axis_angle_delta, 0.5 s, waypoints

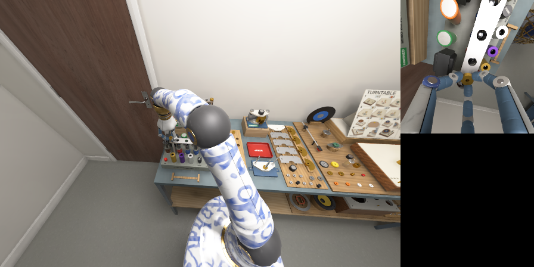R 476 339 1065, 1 -1 -100, -97 24 -1, 19, tips 0 -18 146, 15 10 146, -14 10 146. Base. Head 3 48. Camera 19 155 1613, 67 4 -74, 5 -100 0

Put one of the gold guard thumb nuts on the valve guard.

position: 0.0 -0.1 -0.2; rotation: 0.89 0.17 0.42 0.1; gripper: 0.4; thumb: 0.0 0.8 -0.4; index: -1.3 -0.5 -0.7; middle: 1.1 -0.6 -0.6
